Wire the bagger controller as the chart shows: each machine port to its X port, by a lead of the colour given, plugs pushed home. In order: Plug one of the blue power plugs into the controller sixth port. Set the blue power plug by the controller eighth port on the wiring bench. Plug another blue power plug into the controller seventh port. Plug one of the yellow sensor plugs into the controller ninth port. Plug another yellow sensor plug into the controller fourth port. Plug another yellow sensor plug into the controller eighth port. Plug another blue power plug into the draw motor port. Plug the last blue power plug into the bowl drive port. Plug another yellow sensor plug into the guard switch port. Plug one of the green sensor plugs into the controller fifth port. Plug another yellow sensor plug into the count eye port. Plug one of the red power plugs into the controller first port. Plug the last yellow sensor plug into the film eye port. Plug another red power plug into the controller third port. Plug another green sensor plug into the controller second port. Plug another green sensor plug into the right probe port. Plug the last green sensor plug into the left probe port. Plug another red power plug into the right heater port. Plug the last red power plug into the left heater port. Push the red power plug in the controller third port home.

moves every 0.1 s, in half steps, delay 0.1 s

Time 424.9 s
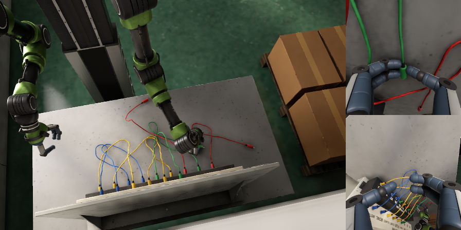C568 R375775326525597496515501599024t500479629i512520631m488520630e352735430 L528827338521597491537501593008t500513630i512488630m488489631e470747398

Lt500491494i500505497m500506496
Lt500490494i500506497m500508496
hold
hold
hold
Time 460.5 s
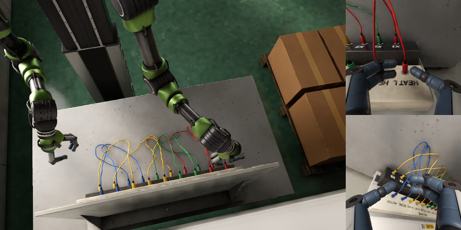C568 R394771313531593479555500583024t500479629i512520631m488520630e342742410 L551781309503598481599498510024t500521630i512480630m488480631e481744385

R555486467492544491500 L392438506491494501500
R555486467490544490500 L384444500491494501500
R557488466489544491500 L380446498490494500500
R557488466490544492500 L378448496490494500500
R557488466490544492500 L378450496490494500500
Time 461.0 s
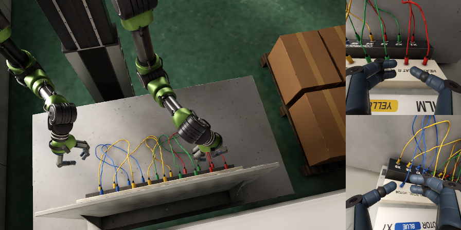C568 R405768305528589464579500562024t500479629i512520631m488520630e347746396 L530768310505597475599498514024t500521630i512480630m488480631e473746392

R557486466490544492500 L380450495490494500500
R557486466488544493500 L380450495488494501500
R558486465489544495500 L380450495491494501500
R560486464491538497500 L390454495491496501500
R560486464492530498500 L406460497
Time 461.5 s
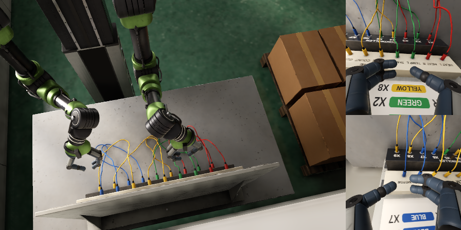C568 R417766297518584449594500534024t500479629i512520631m488520630e360747383 L506757308507594468598499518024t500521630i512480630m488480631e468747397

R545488474494520499500 L438474499
L468486500
hold
hold
L497498502
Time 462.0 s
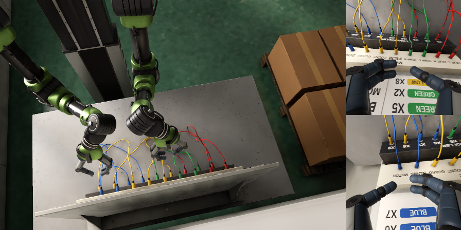C568 R425764292511582444598500520024t500479629i512520631m488520630e370746375 L494752308507594466598499519024t500521630i512480630m488480631e467747396

hold
R498500501
hold
L498500501
L498500501
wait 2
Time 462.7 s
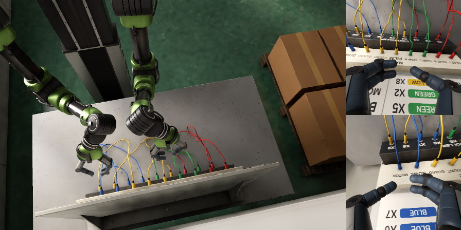C568 R425764292511582444598500520024t500479629i512520631m488520630e370746375 L493752308507594466598500519024t500521630i512480630m488480631e467747396

Lt500511508i500509503m500509503
Li500513496m500513497
Lt500512507i500516491m500516491
Lt500512506i500515490m500516490
Lt500512506i500514489m500514489
Lt500512505i500513488m500513488
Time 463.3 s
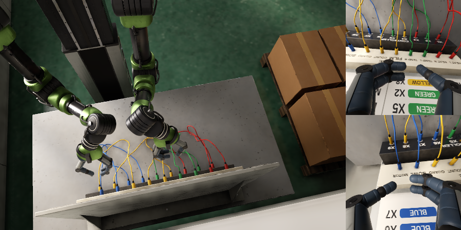C568 R425764292511582444598500520024t500479629i512520631m488520630e370746375 L493752308507594466598500519022t500538640i512498623m488498623e467747396

Lt500512503i500512487m500512487
Lt500513503i500510487m500510487
Lt500513502i500509489m500509488
Lt500512501i500508490m500508490
Lt500511500i500508492m500508492
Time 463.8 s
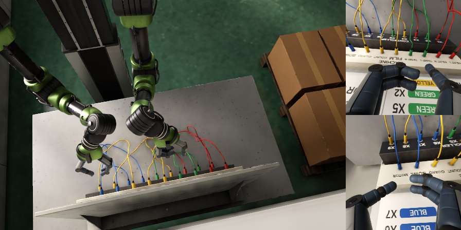C568 R425764292511582444598500520024t500479629i512520631m488520630e370746375 L493752308507594466598500519026t500558646i512515604m488515604e467747396

hold
Lm500503497
hold
R496498512499498498500t500492500i500508500m500509500 L500504507498496504500
R492500530495492496500t500483506i500517506m500517506 L503516515496488508500
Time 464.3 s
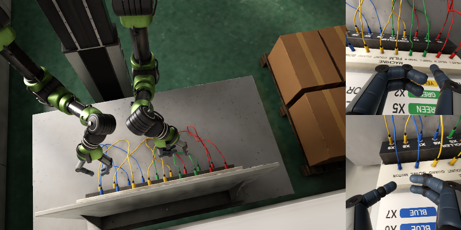C568 R425764292511582444598500520024t500479630i512520631m488520630e370746375 L493752308507594466598500519028t500567646i512522598m488522598e467747396

R487500552493488493500t500479515i500517513m500518513 L506526523491480516500
R482500576493486490500i500512511 L505530525488474521500
R476500596492486488500i500509508m500508508 L505528525483468524500
R473500613491482487500t500498502m500504504 L504526524481466525500
R470500622490478485500 L504524524481464525500
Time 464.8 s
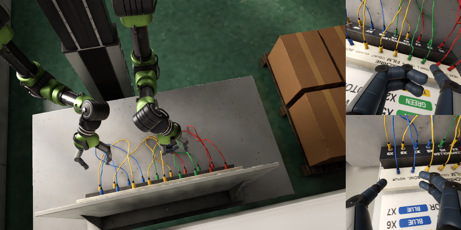C568 R422764305521579442596496528068t500456644i512542645m488541644e360747383 L494758311501591459593514534028t500567646i512522598m488522598e467747401

R468500626489474484500 L503526522479464526500
R469500621489474484500 L503526522478464525500
R473500609493478486500 L505526521477464523500
R479500582495486489500 L506526523477464523500
R488500550498492494500 L506528523477464523500
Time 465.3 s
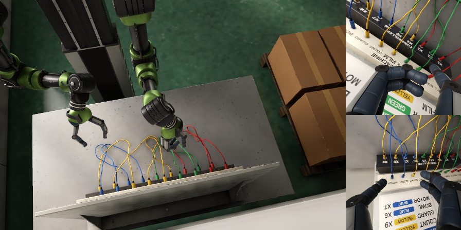C568 R417764330538571441589489544070t500456644i512543646m488543646e332744391 L495763315498584445577536553028t500567646i512522598m488522598e465747411

L506528523477466523500
L506528523477466523500
R501500502 L506526523476466521500
L504526524476464521500
L503526522474464523500
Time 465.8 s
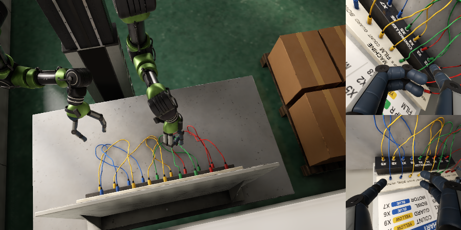C568 R416764334541570441588487546070t500456644i512543646m488543646e326742390 L497769319500573432555557561028t500567646i512522598m488522598e461746422

L503526522474464523500
L503526522473466521500
L502526521473466521500
L504524519472466519500
L504524519472466519500
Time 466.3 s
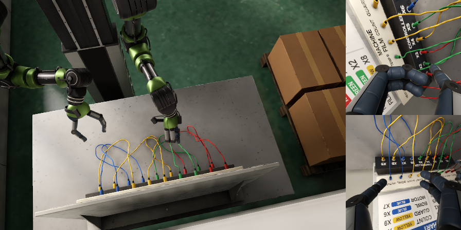C568 R416764334541570441588487546070t500456644i512543646m488543646e326742390 L498774323509560420529575560028t500567646i512522598m488522598e454742434

L502524518471466518500
L501524519471466518500
L502522518470466516500
L502522518469466514500
L501522516469466512500
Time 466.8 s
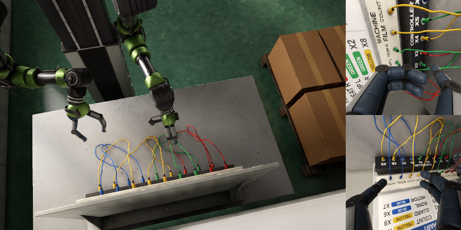C568 R416764334541570441588487546070t500456644i512543646m488543646e326742390 L499779326523544413505588547028t500567646i512522598m488522598e448738443

L501524516469466512500
L501526519471468510500
L502530521474472508500
L502526521481478504500
hold
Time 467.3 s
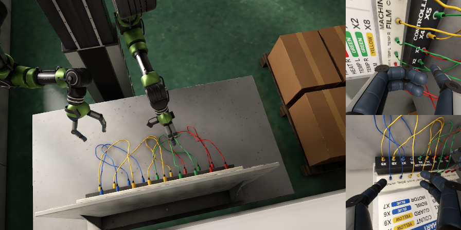C568 R416764334541570441588487546070t500456644i512543646m488543646e326742390 L499784330540528413490596527028t500567646i512522598m488522598e448733452

L500508507494494502500
hold
hold
hold
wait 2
R501500502 L502500499
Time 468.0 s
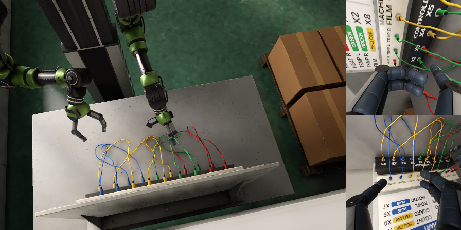C568 R416764334541570441588487546070t500456644i512543646m488543646e326742390 L500785331543525414488597523028t500567646i512522598m488522598e449732454

hold
R503500501
hold
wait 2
L510508486502500499500
L518518470
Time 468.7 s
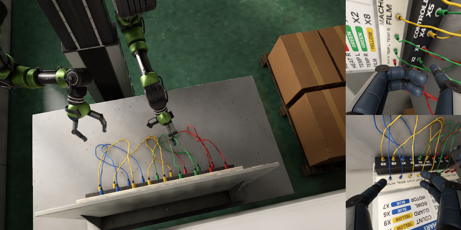C568 R416764334541570441588487546070t500456644i512543646m488543646e327742390 L500785331543525414488597523028t500567646i512522598m488522598e449733453

L526530453
R500500500 L529536444
L533540439
L533538439
L530534445
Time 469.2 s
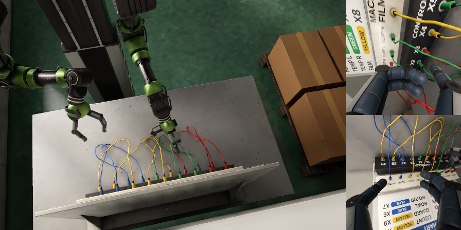C568 R416764334541570441588487546070t500456644i512543646m488543646e326742390 L505791322544526414489597523028t500567646i512522598m488522598e451738443

L526530453
L521524464
L517520471
L512514479
L510510483
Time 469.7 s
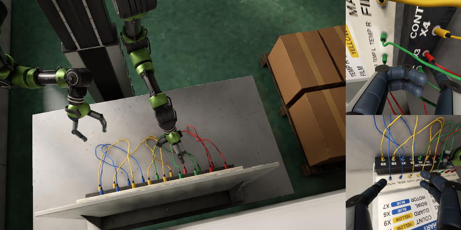C568 R416764334541570441588487546070t500456644i512543646m488543646e326742390 L510797312544526414489597523028t500567646i512522598m488522598e455743432

L506508491
hold
hold
L500498500
hold
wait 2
